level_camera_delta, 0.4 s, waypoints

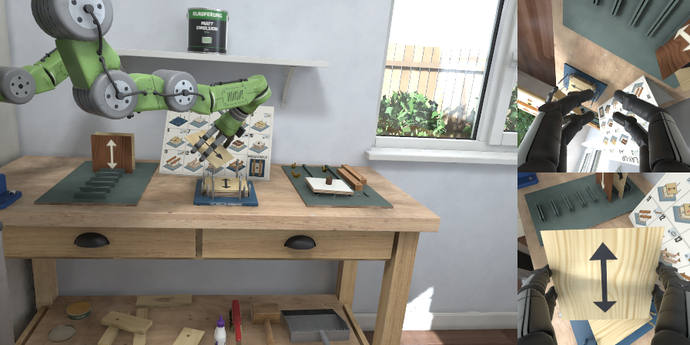R -143 290 1288, -55 80 24, 35 -3 94, 126, tips 18 -76 145, 18 77 144, -18 78 144, -18 -76 144. L -404 190 1353, 53 85 0, -44 28 85, 27, tips 19 21 146, 18 -22 146, -18 -21 146, -18 22 146. Base. Camera 1323, 2 27 96, 100 -6 0

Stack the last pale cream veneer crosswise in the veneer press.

R550550510489458436497t500506502i500491503m500491503r500509503 L380530510522519483501t500501500i500499500m500499500r500500500 B500501500
